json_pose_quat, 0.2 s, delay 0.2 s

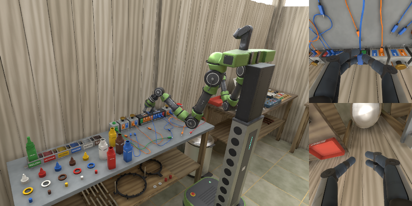R 483 -460 270, 43 -11 -90, 19 98 -3, 23, tips 0 -21 146, 12 19 147, -12 19 147. L 526 425 184, 32 -18 -93, 25 96 -10, 5, tips 0 11 143, 12 -10 146, -12 -12 146. Base. Camera -673 1376 902, 71 -60 -38, -63 -78 5
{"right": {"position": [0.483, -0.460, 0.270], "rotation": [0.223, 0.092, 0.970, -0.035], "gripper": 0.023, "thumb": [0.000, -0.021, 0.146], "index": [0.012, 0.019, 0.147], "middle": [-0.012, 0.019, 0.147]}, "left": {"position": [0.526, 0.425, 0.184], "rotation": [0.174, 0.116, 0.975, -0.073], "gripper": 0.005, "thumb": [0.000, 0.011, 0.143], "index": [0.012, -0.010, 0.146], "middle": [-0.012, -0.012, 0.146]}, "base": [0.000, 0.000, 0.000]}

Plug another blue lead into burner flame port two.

{"right": {"index": [0.012, 0.020, 0.147]}, "left": {"position": [0.573, 0.453, 0.109], "rotation": [0.069, 0.087, 0.993, 0.036], "gripper": 0.000, "thumb": [0.000, -0.010, 0.132], "index": [0.012, 0.009, 0.137], "middle": [-0.012, 0.007, 0.137]}}
